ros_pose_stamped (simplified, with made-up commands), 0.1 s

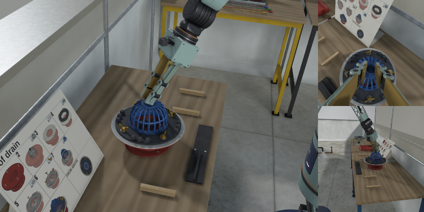R 778 152 215, 40 29 -87, 60 -80 0, 26. Base. Camera 516 1267 931, 16 -82 -55, -97 -23 5
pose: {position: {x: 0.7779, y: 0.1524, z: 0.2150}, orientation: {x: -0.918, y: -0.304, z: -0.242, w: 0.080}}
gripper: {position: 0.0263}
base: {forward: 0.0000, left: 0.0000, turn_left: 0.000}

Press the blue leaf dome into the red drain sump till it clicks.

pose: {position: {x: 0.7779, y: 0.1531, z: 0.2170}, orientation: {x: -0.918, y: -0.303, z: -0.244, w: 0.080}}
gripper: {position: 0.0180}
base: {forward: 0.0001, left: 0.0000, turn_left: 0.000}
